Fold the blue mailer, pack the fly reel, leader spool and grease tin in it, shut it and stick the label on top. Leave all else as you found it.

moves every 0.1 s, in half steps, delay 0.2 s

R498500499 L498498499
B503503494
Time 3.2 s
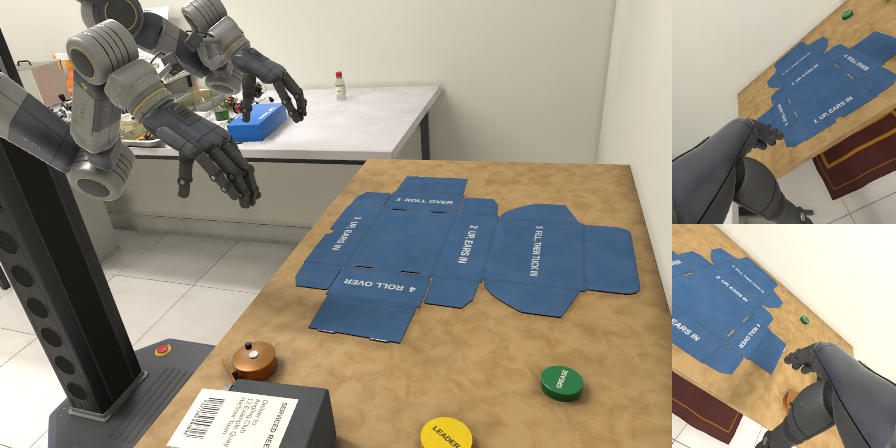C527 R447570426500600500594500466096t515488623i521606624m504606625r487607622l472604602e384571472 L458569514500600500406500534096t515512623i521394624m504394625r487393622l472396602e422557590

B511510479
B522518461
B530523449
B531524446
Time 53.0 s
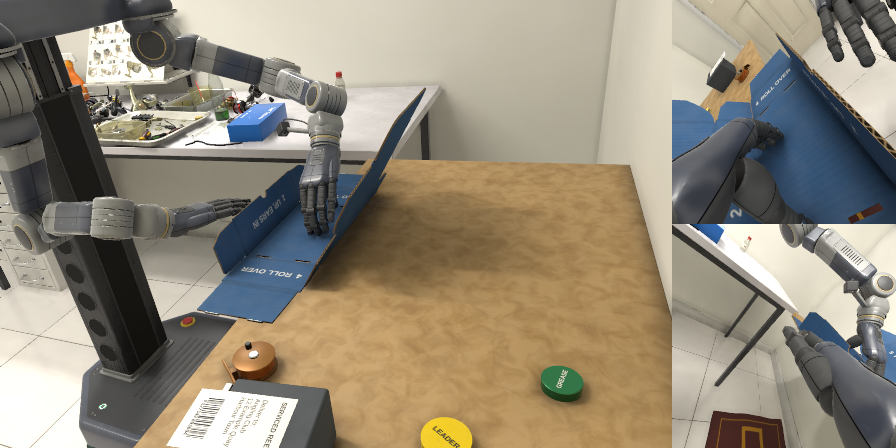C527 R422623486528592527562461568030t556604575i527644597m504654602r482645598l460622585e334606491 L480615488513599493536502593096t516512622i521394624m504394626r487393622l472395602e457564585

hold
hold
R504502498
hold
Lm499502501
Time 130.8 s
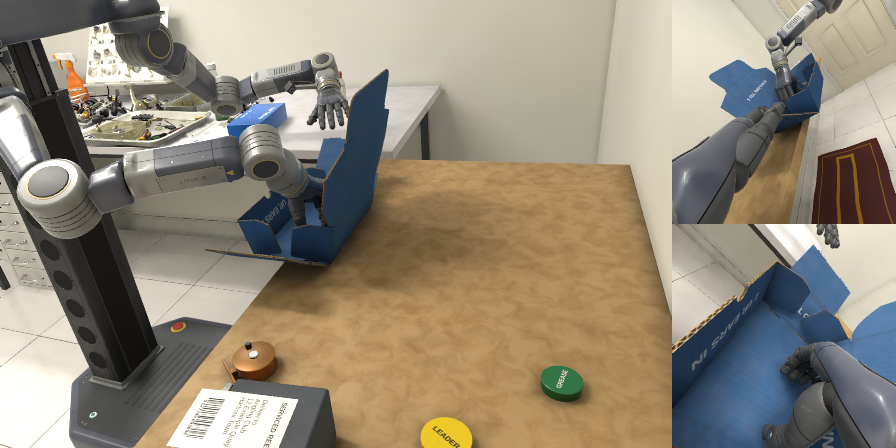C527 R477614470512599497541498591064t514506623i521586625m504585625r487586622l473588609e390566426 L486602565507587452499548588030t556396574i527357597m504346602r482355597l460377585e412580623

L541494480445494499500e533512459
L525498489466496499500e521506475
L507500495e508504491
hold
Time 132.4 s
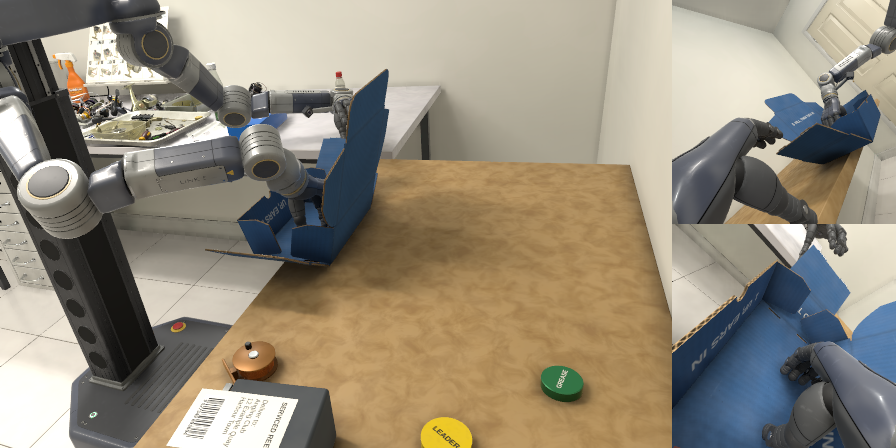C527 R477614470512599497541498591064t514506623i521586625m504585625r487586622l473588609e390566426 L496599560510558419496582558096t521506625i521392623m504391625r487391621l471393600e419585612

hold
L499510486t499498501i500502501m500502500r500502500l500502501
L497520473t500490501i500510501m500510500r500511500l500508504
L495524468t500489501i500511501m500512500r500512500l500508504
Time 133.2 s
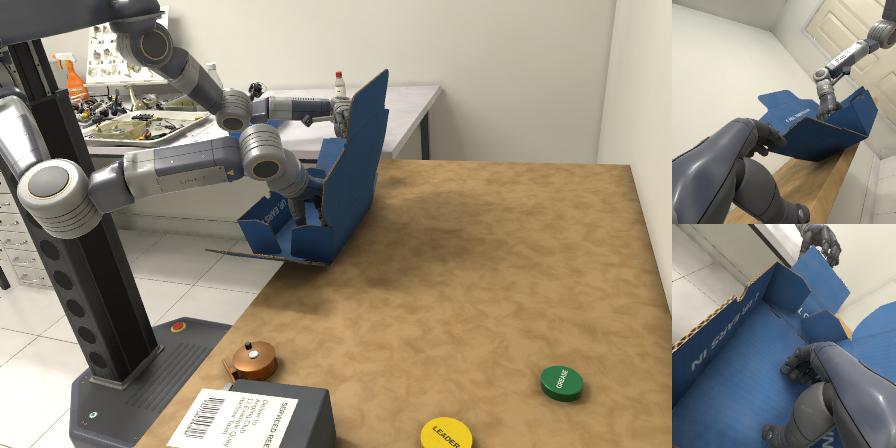C527 R477614470512599497541498591064t514506623i521586625m504585625r487586622l473588609e390566426 L495604553510558419496582558075t515498624i521408625m504407625r487406622l472404606e418588609

L498510462t500493500i500503500m500501500r500504500e499506490
L501508462t500485499i500507500m500504500e501502494
L499500461t500499500i500502500m500501500
L493474455500504500500t500506500m500503500l500501500
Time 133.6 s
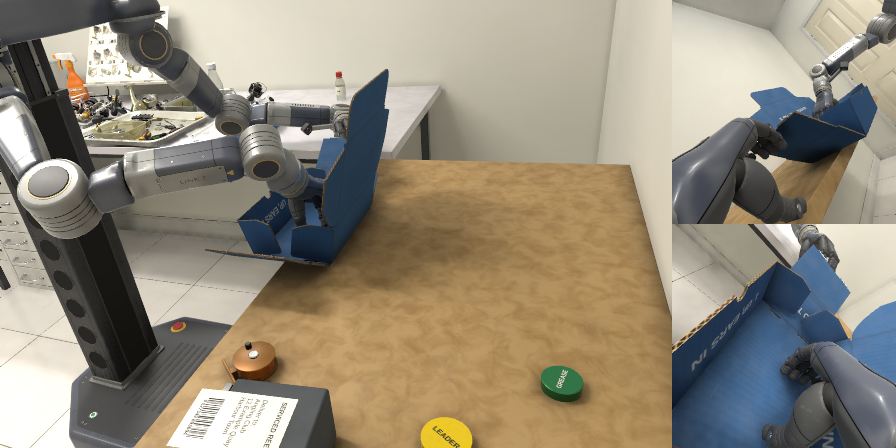C527 R477614470512599497541498591064t514506623i521586625m504585625r487586622l473588609e390566426 L495607545510558419496582558064t515490624i521412625m504410625r487411622l472410609e418590606

L486450448500508500500i500498500
L483450449500510500500
L484460452500512500500
L485466450504512500500
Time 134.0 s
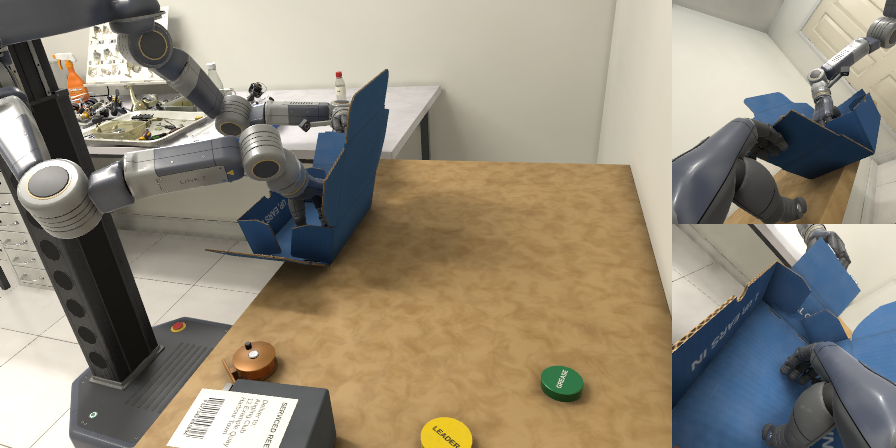C527 R477614470512599497541498591064t514506623i521586625m504585625r487586622l473588609e390566426 L493600535507558419499582558064t515492624i521414625m504413625r487412622l472411609e418590605

L483470445507514499500e523484499
L478474433505518498500e532482493
L476480424503520499500e537484479
L479488431507522499500e543478476
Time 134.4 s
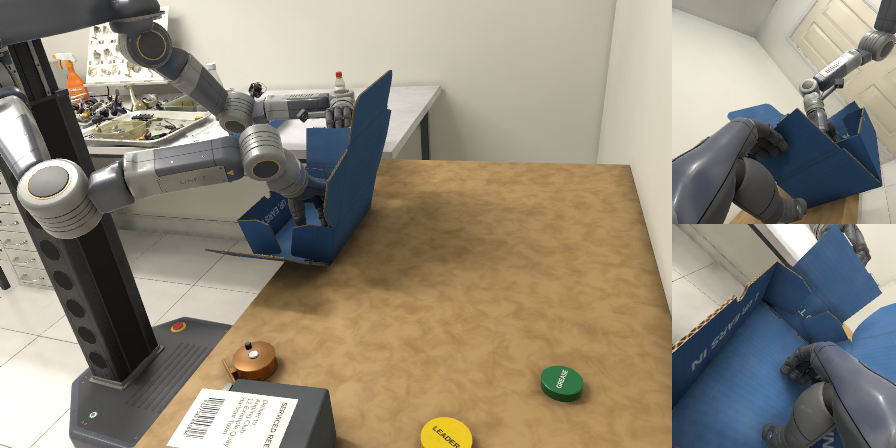C527 R477614470512599497541498591064t514506623i521586625m504585625r487586622l473588609e390566426 L489593524499561420505579560064t515493624i521414625m504414625r487412622l472411609e422588604

L486496444517522498500
L490504453529522493500i501498500
L491510456537522491500
L491514463544516488500
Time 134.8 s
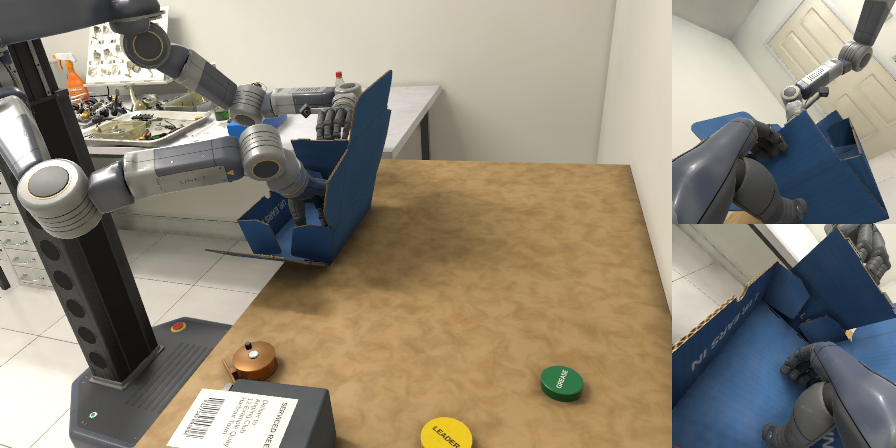C527 R477614470512599497541498591064t514506623i521586625m504585625r487586622l473588609e390566426 L485591510487568428516573566064t515493624i521415625m504414625r487412622l472411609e431583600

L491518472545510486500e542448494
L495512484528504491500
hold
L500502500503500499500
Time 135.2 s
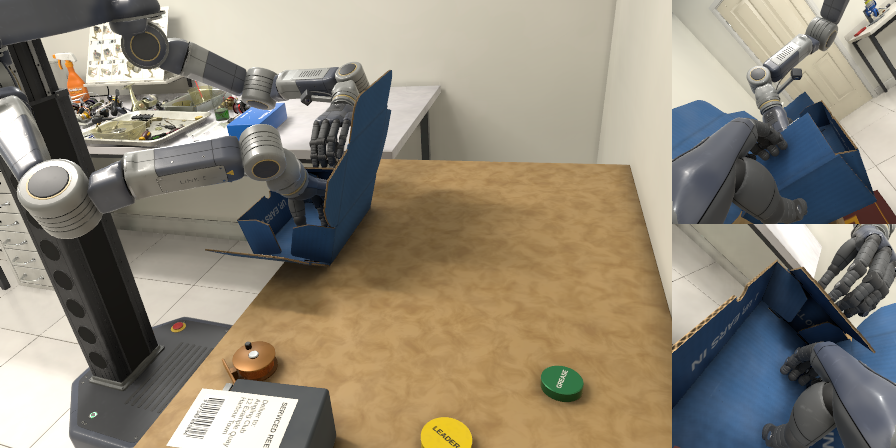C527 R477614470512599497541498591064t514506623i521586625m504585625r487586622l473588609e390566426 L483595504487587453530549582065t515493624i521412625m504414625r487412622l472411609e442572597

hold
R496524495t501502501 Li500501500
R496510495t501497501i500504501m500505500r500505501l500504499
R496494495t502489501i500511501m500514500r500510500l499512496
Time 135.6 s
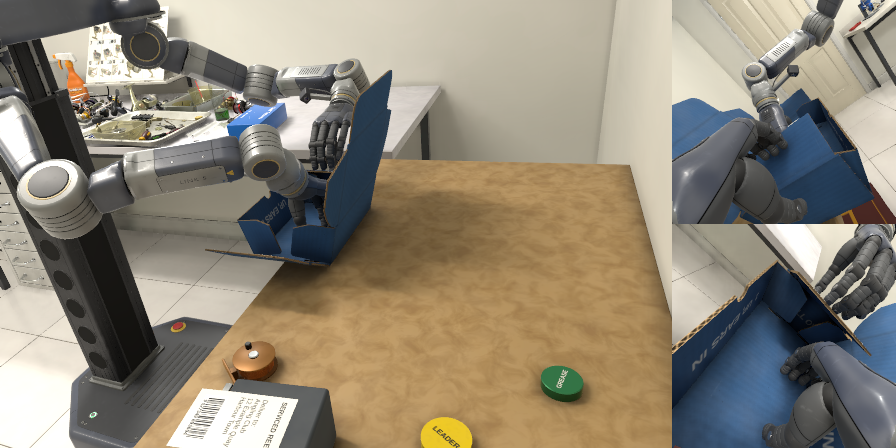C527 R477614470512599497541498591064t514506623i521586625m504585625r487586622l473588609e389566426 L483595504487588455530547583066t515493624i522412625m504413625r487412622l472411609e443570597

R497472498t502483500i500518499m500519500r500519500l500514494 Li499502500
R497446501503504499500t501485498m500515499r500515499l500511495 L498500499
R491418500503522499500i500508498r500510499l500506497e490470474
R485404498504544500500t500496499m500503500e479464463
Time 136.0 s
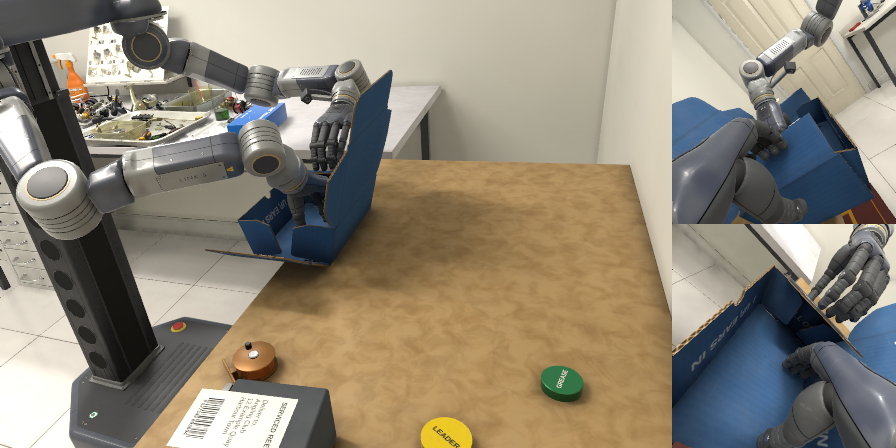C527 R477611470511599497541498591093t515493624i521601625m504601626r487601622l472600604e389566426 L483595504487588455530547583065t515493624i521413625m504413625r487412622l472411609e443570597

R482416499505560503500r500501500
R481438501506566501500i500501500
R478468494505574503500
R476482493507582504500 Li500501501
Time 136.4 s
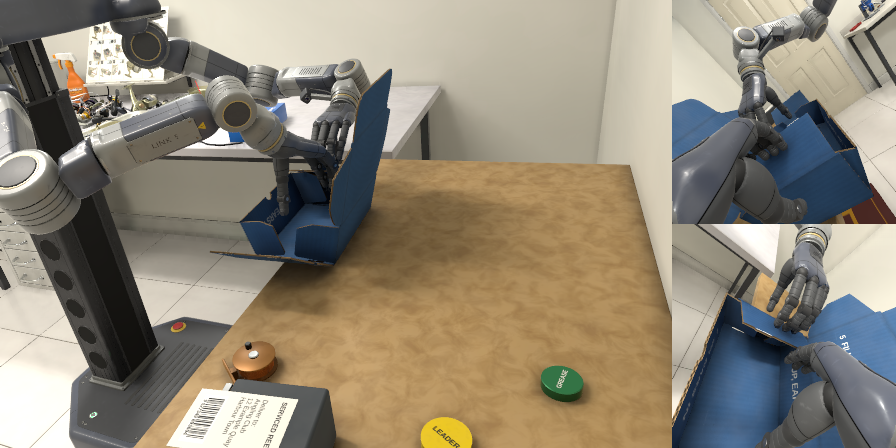C527 R475594469510599496565496576096t515487623i521605624m504606625r487607621l472604602e385559419 L483595504487588454530547583065t515493624i521414625m504413625r487412622l472411609e443570597

R474492492507586504500e495492493
R475494491507586504500
R476496489507586504500 Li501501500
R476498489507586504500
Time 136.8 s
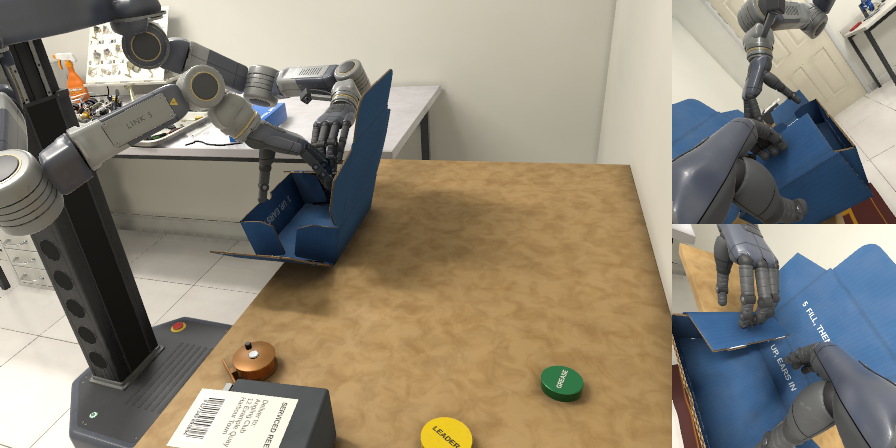C527 R469589468505600496598496519096t515488623i521606624m504606626r487607622l472604602e381557415 L483595504487588455530547583065t515493624i520414626m504413625r487412622l472411609e443570597

R476498486505584503500
R474498485505580503500e534500526
R474498485505574503500e534498529
R476500486504566505500e532502529 Li501501499
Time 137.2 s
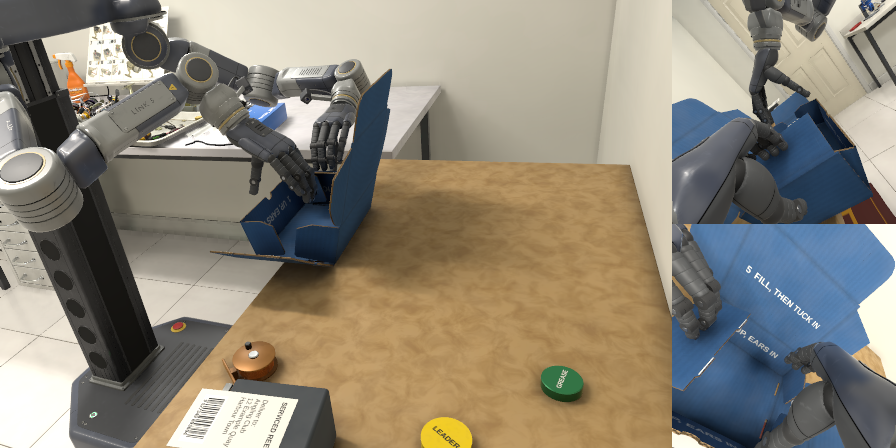C527 R464589465502600499593498464096t515488623i521606624m504606626r487607622l472604602e386558419 L483595504487588455530547583065t515493624i521414626m504413625r487412622l472411609e443570597

R484500491502540504500e520502521
hold
R498500499500502500500 Li500499500
Li499499500
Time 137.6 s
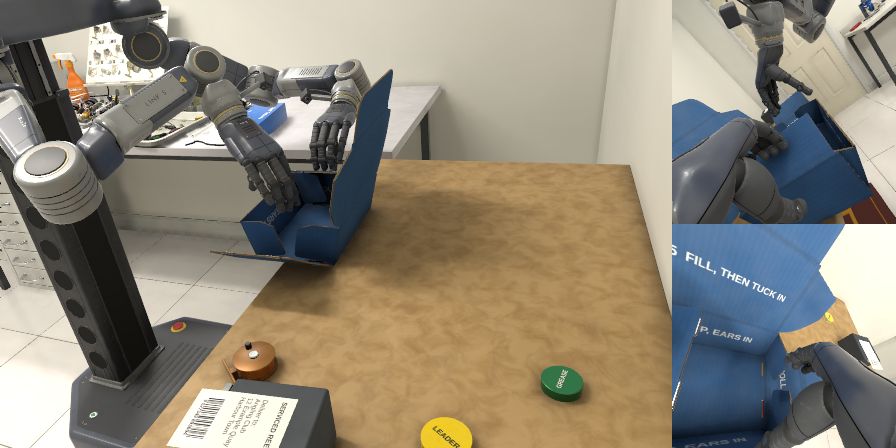C527 R460588463501600502568501427096t515488623i521606624m504606626r487607622l472604602e392558424 L483595504487588455530547583064t515493624i522414625m504413625r487412622l472411609e443570597

hold
Lm501500500
Rt500497499i500504498m500502499
R497500501t500489495i500512494m500508495r500505498l500502499
Rt500482490i500519488m500515491r500513492l500507495
Rt499481487i500518487m500516489r500516489l498515488
